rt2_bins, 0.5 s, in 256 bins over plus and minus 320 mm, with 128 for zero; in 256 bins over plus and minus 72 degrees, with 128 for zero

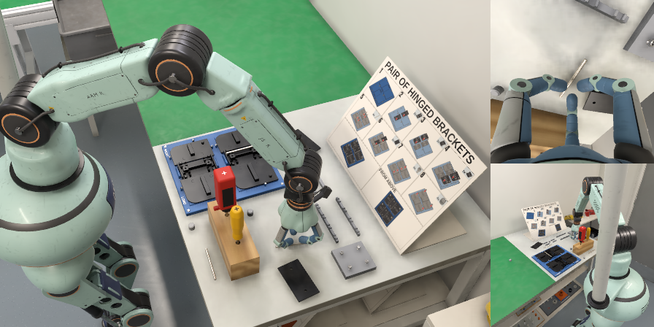R 485 -296 826, -1 0 -100, -19 -98 0, 18, tips 0 -17 133, 15 8 132, -14 8 132. Base. Camera 116 -956 1927, 23 63 -74, 94 -35 -1

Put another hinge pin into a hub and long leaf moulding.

0 127 128 125 128 128 127 223 128 128 128 128 128 128 128 128 128 128 128 128
